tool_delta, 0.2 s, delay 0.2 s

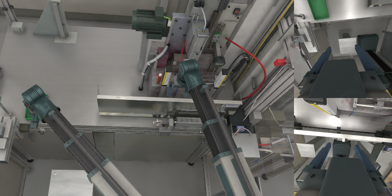R 267 1189 625, 0 100 0, 100 0 0, 80. L -321 1190 465, 0 100 0, 100 0 0, 80. Camera 2409, 9 89 45, 100 -10 0

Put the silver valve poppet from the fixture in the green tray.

R490510500 L503514500500502500490
